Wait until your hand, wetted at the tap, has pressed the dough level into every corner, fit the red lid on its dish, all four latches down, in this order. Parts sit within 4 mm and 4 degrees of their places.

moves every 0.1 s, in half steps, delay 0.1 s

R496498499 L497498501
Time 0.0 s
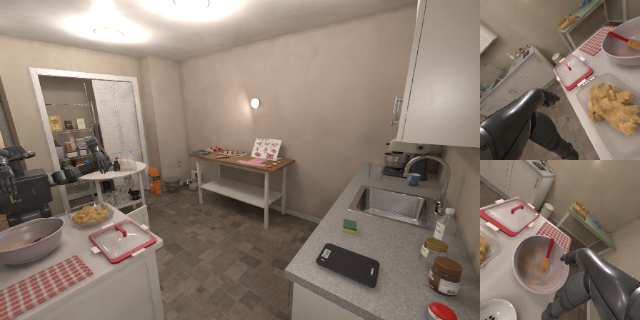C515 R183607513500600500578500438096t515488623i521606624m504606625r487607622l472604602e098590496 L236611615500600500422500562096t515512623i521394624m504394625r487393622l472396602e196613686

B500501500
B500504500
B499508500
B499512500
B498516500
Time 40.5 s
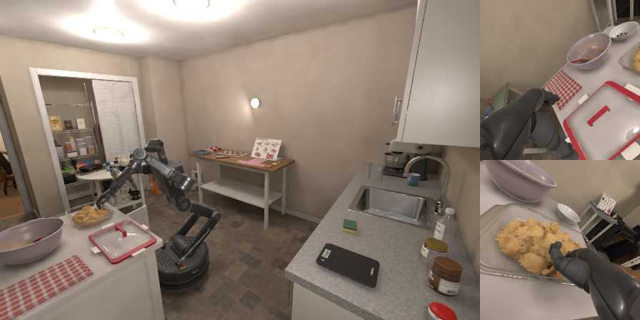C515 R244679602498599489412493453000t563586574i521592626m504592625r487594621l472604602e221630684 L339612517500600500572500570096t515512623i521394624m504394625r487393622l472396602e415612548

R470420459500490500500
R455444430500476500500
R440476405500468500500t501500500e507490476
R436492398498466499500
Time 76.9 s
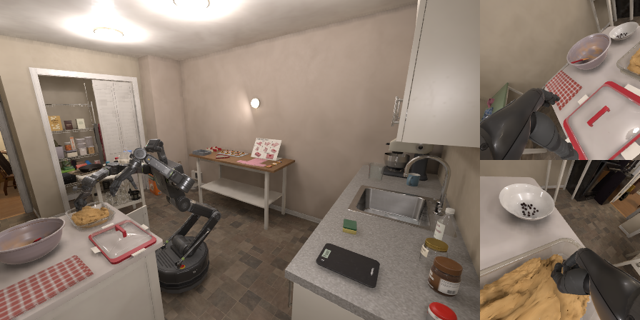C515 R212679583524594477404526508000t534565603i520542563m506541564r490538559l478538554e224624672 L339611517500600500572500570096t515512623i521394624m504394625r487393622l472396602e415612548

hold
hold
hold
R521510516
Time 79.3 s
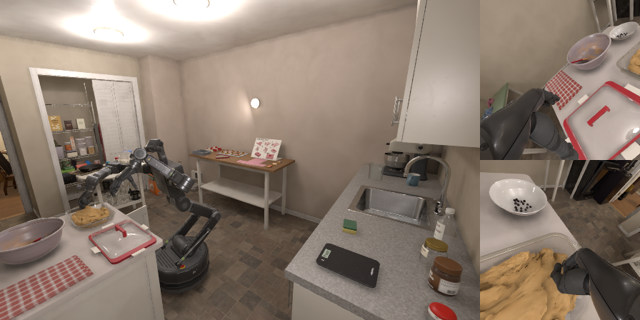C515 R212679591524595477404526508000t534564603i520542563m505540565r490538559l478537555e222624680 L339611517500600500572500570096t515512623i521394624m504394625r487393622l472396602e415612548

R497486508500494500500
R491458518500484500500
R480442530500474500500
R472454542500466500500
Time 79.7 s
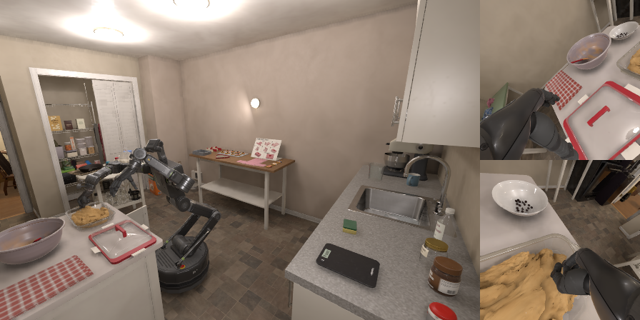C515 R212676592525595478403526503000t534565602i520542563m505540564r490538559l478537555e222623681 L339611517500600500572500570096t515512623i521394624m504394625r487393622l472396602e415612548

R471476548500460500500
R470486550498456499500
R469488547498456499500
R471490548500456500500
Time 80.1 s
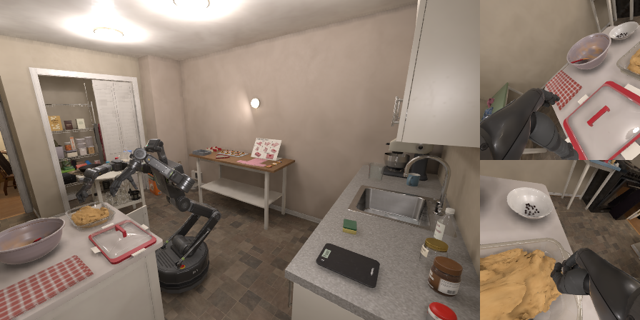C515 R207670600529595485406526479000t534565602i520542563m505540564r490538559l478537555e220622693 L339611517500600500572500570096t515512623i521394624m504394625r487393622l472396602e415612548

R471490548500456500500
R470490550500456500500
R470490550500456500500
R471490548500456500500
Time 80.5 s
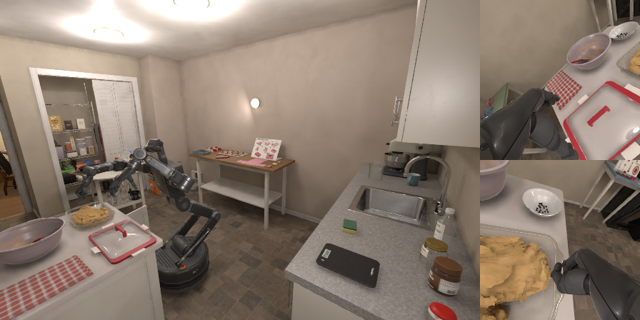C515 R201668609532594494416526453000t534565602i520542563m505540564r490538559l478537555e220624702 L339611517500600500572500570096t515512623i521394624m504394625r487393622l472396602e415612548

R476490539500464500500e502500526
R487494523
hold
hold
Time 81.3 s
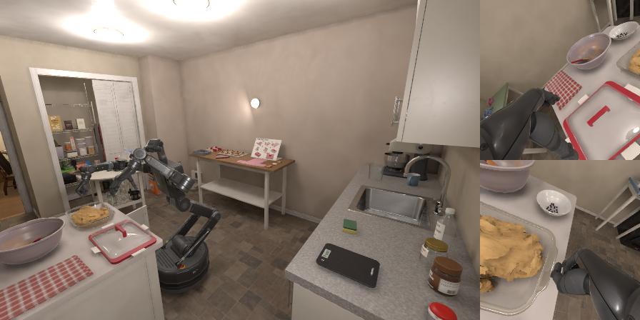C515 R196666617533594502429526435000t534565602i520542563m505540564r490538559l478537555e220625708 L339611517500600500572500570096t515512623i521394624m504394625r487393622l472396602e415612548

hold
hold
hold
hold
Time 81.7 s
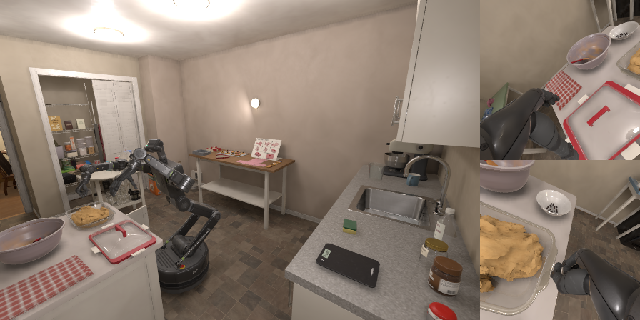C515 R196667617533594502429526435000t534565602i520542563m505540564r490538559l478537555e220625708 L339611517500600500572500570096t515512623i521394624m504394625r487393622l472396602e415612548

hold
hold
hold
hold
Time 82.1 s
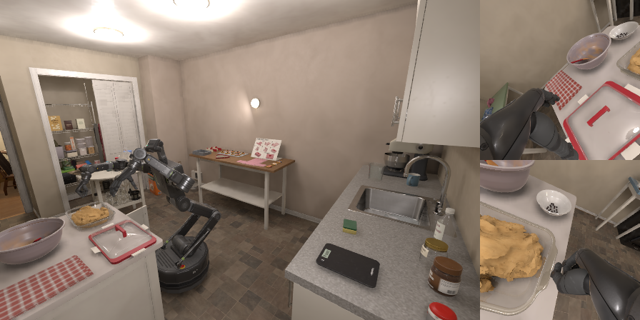C515 R196667617533594502429526435000t534565602i520542563m505540564r490538559l478537555e220625708 L339611517500600500572500570096t515512623i521394624m504394625r487393622l472396602e415612548

hold
hold
hold
hold
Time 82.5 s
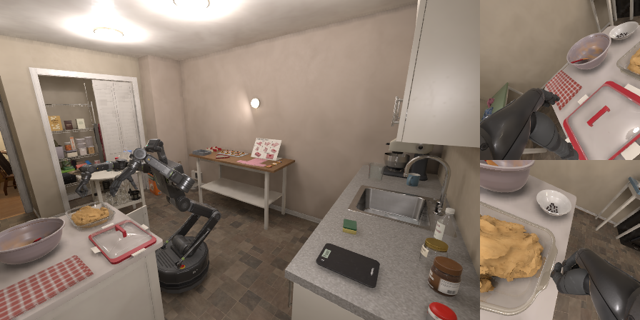C515 R196667617533594502429526435000t534565602i520542563m505540564r490538559l478537555e220625708 L339611517500600500572500570096t515512623i521394624m504394625r487393622l472396602e415612548

hold
hold
hold
hold
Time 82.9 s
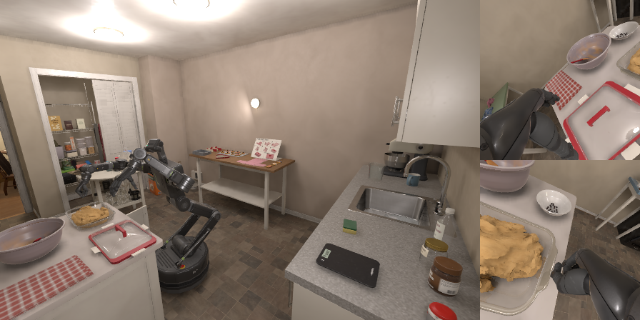C515 R196667617533594502429526435000t534565602i520542563m505540564r490538559l478537555e220625708 L339611517500600500572500570096t515512623i521394624m504394625r487393622l472396602e415612548

hold
hold
hold
hold
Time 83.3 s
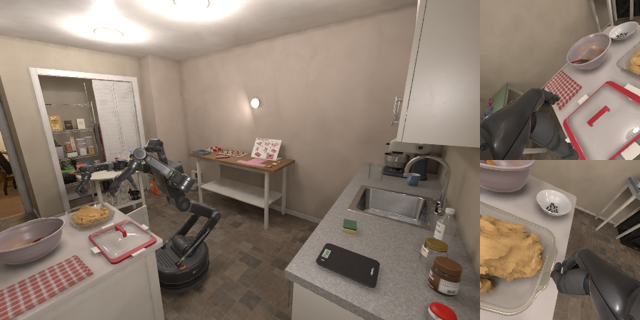C515 R196667617533594502429526435000t534565602i520542563m505540564r490538559l478537555e220625708 L339611517500600500572500570096t515512623i521394624m504394625r487393622l472396602e415612548

hold
hold
hold
hold
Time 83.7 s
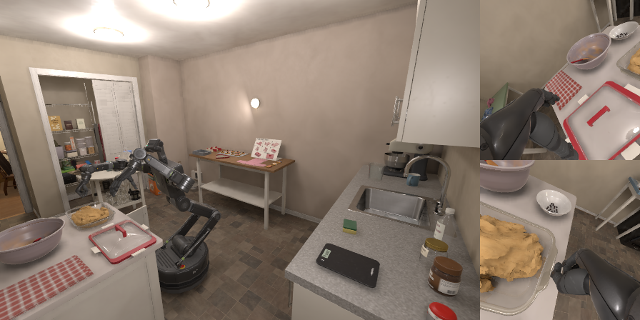C515 R196667617533594502429526435000t534565602i520542563m505540564r490538559l478537555e220625708 L339611517500600500572500570096t515512623i521394624m504394625r487393622l472396602e415612548

hold
hold
hold
hold
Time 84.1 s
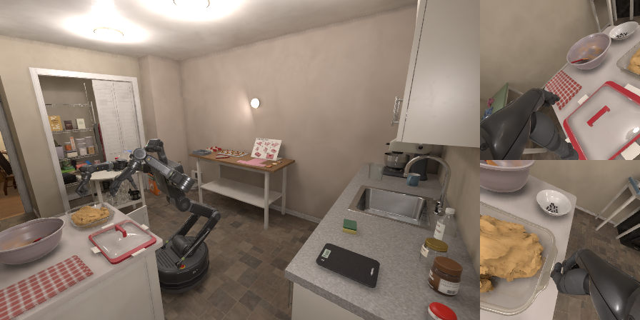C515 R196667617533594502429526435000t534565602i520542563m505540564r490538559l478537555e220625708 L339611517500600500572500570096t515512623i521394624m504394625r487393622l472396602e415612548

hold
hold
hold
hold
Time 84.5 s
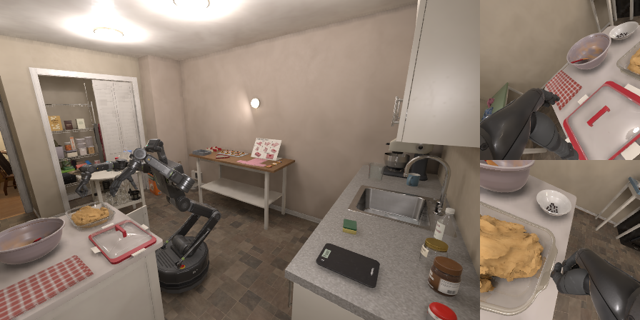C515 R196667617533594502429526435000t534565602i520542563m505540564r490538559l478537555e220625708 L339611517500600500572500570096t515512623i521394624m504394625r487393622l472396602e415612548

hold
hold
hold
hold
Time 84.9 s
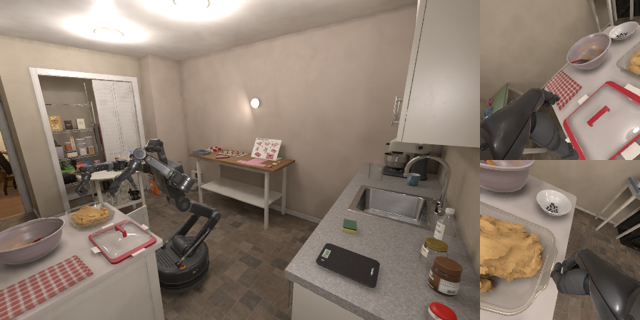C515 R196667617533594502429526435000t534565602i520542563m505540564r490538559l478537555e220625708 L339611517500600500572500570096t515512623i521394624m504394625r487393622l472396602e415612548

hold
hold
hold
hold
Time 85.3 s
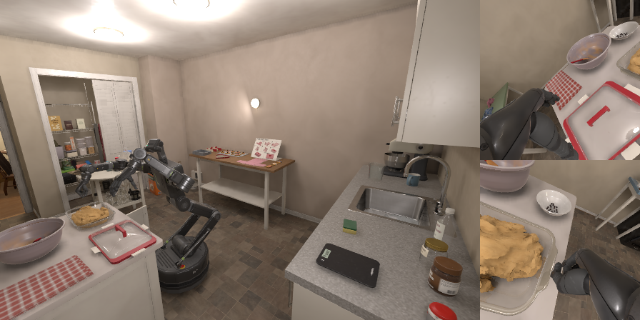C515 R196667617533594502429526435000t534565602i520542563m505540564r490538559l478537555e220625708 L339611517500600500572500570096t515512623i521394624m504394625r487393622l472396602e415612548

hold
hold
hold
hold
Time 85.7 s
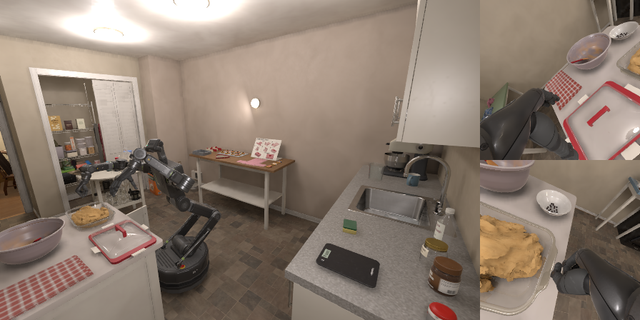C515 R196667617533594502429526435000t534565602i520542563m505540564r490538559l478537555e220625708 L339611517500600500572500570096t515512623i521394624m504394625r487393622l472396602e415612548

hold
hold
hold
hold
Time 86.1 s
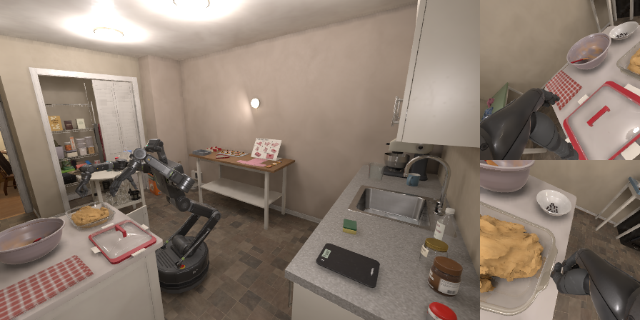C515 R196667617533594502429526435000t534565602i520542563m505540564r490538559l478537555e220625708 L339611517500600500572500570096t515512623i521394624m504394625r487393622l472396602e415612548

hold
hold
hold
hold
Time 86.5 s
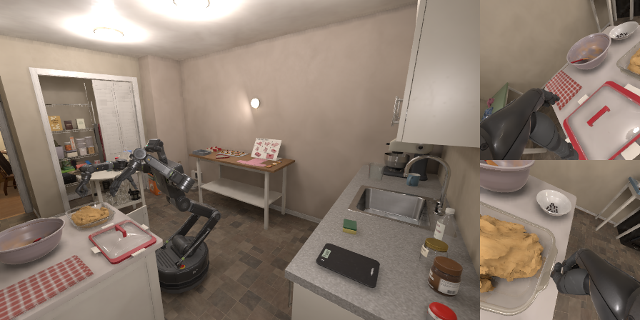C515 R196667617533594502429526435000t534565602i520542563m505540564r490538559l478537555e220625708 L339611517500600500572500570096t515512623i521394624m504394625r487393622l472396602e415612548

hold
hold
hold
hold
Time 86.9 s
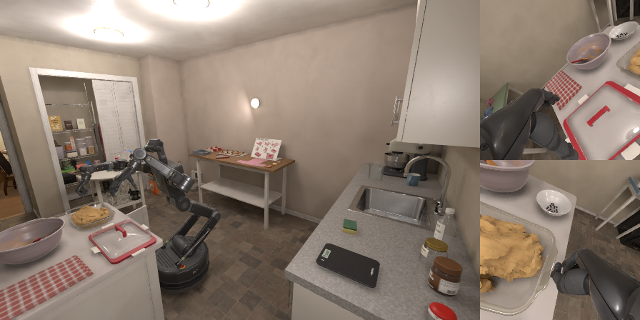C515 R196667617533594502429526435000t534565602i520542563m505540564r490538559l478537555e220625708 L339611517500600500572500570096t515512623i521394624m504394625r487393622l472396602e415612548

hold
hold
hold
hold
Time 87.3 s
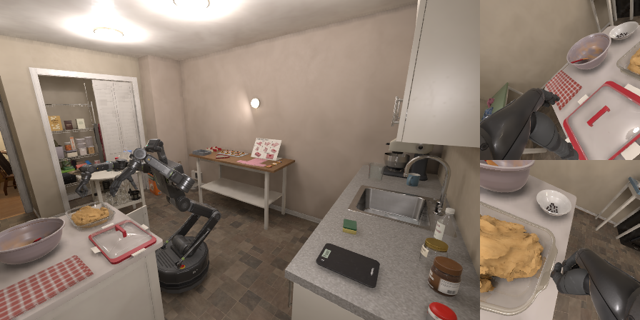C515 R196667617533594502429526435000t534565602i520542563m505540564r490538559l478537555e220625708 L339611517500600500572500570096t515512623i521394624m504394625r487393622l472396602e415612548

hold
hold
hold
hold
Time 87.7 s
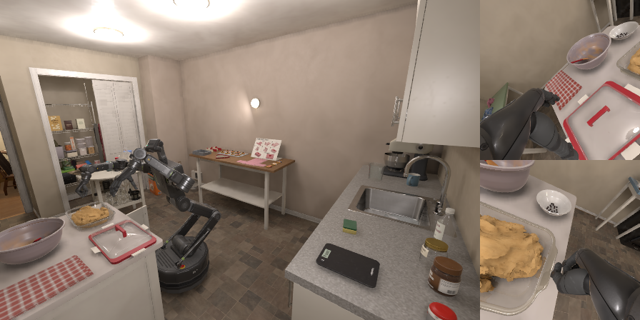C515 R196667617533594502429526435000t534565602i520542563m505540564r490538559l478537555e220625708 L339611517500600500572500570096t515512623i521394624m504394625r487393622l472396602e415612548

hold
hold
hold
hold
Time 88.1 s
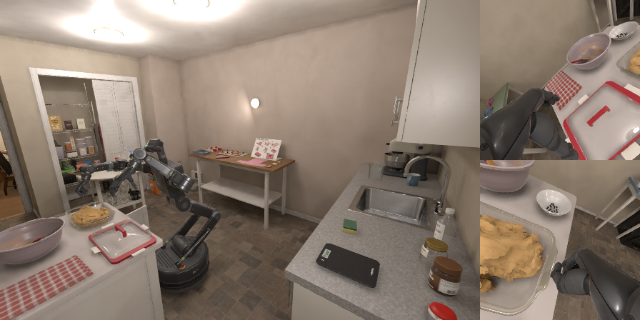C515 R196667617533594502429526435000t534565602i520542563m505540564r490538559l478537555e220625708 L339611517500600500572500570096t515512623i521394624m504394625r487393622l472396602e415612548

hold
hold
hold
hold
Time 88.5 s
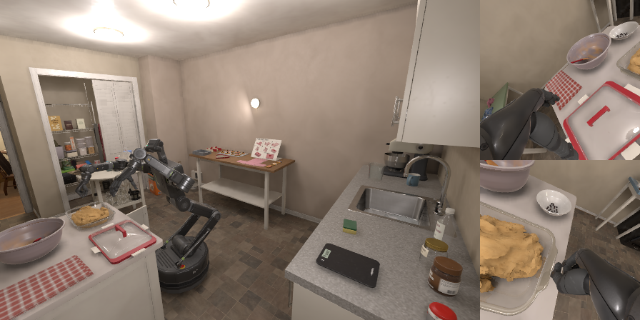C515 R196667617533594502429526435000t534565602i520542563m505540564r490538559l478537555e220625708 L339611517500600500572500570096t515512623i521394624m504394625r487393622l472396602e415612548

hold
hold
hold
hold
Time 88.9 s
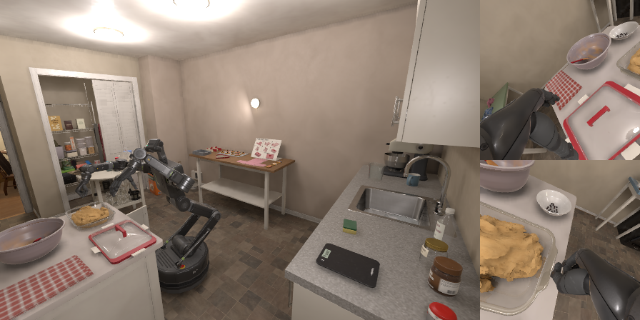C515 R196667617533594502429526435000t534565602i520542563m505540564r490538559l478537555e220625708 L339611517500600500572500570096t515512623i521394624m504394625r487393622l472396602e415612548

hold
hold
hold
hold
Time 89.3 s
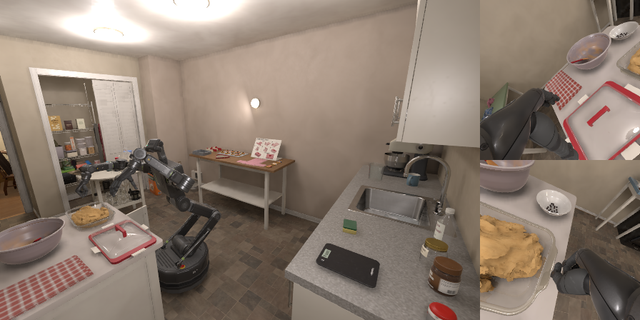C515 R196667617533594502429526435000t534565602i520542563m505540564r490538559l478537555e220625708 L339611517500600500572500570096t515512623i521394624m504394625r487393622l472396602e415612548

hold
hold
hold
hold
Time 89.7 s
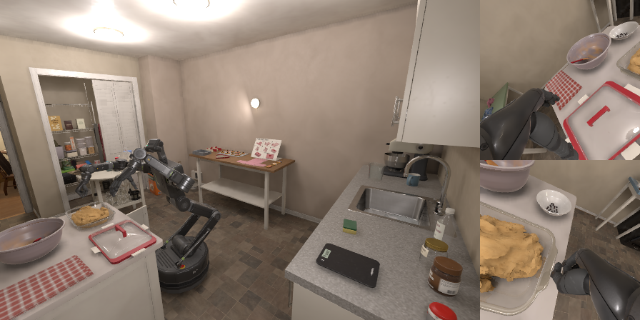C515 R196667617533594502429526435000t534565602i520542563m505540564r490538559l478537555e220625708 L339611517500600500572500570096t515512623i521394624m504394625r487393622l472396602e415612548

hold
hold
hold
hold
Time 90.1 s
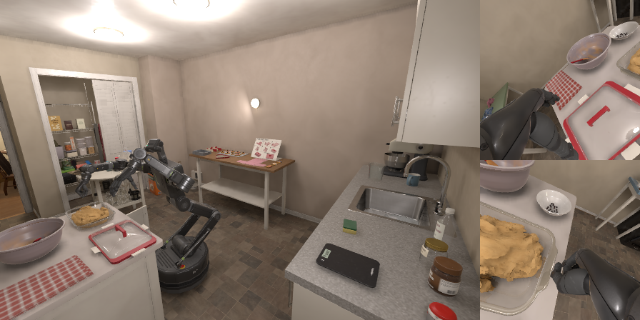C515 R196667617533594502429526435000t534565602i520542563m505540564r490538559l478537555e220625708 L339611517500600500572500570096t515512623i521394624m504394625r487393622l472396602e415612548

R500498500500502500500
R504500491500516500500
R508500481500530500500
R512500474500540500500
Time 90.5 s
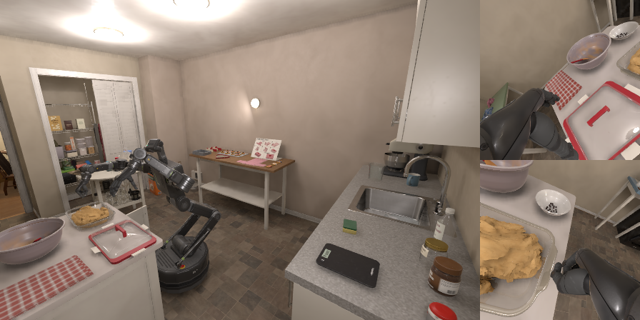C515 R196667617533594501427526437000t534565602i520542563m505540564r490538559l478537555e220625707 L339611517500600500572500570096t515512623i521394624m504394625r487393622l472396602e415612548

R512500474500542500500
R512500474500542500500
R511500476499542502500
R511500476499544502500
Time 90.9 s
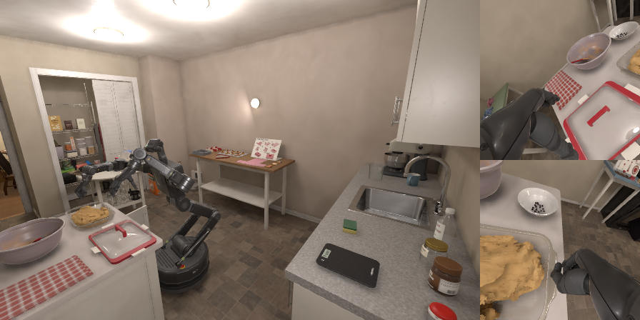C515 R198667611532594492413526459000t534565602i520542563m505540564r490538559l478537555e220623703 L339611517500600500572500570096t515512623i521394624m504394625r487393622l472396602e415612548

R512500474500542500500
R512500474500542500500
R510502473500542500500
R512502474500542500500
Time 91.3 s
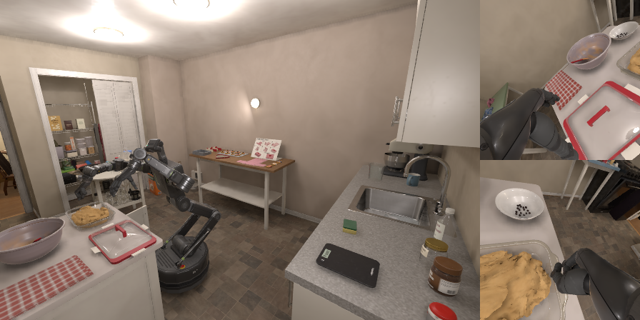C515 R200668605529594483405526485000t534565602i520542563m505540564r490538559l478537555e220622696 L339611517500600500572500570096t515512623i521394624m504394625r487393622l472396602e415612548

R512502474500542500500
R511502476500542500500
R512504474500544500500e510490449
R512506474500542500500e511490443
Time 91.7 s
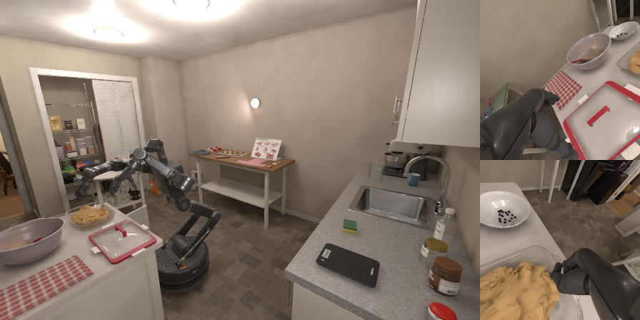C515 R202668600523594476404526513000t534565602i520542563m505540564r490538559l478537555e221621688 L339611517500600500572500570096t515512623i521394624m504394625r487393622l472396602e415612548

R512506474500542500500
R512510474500542500500
R514520476500540500500
R510546481500534500500
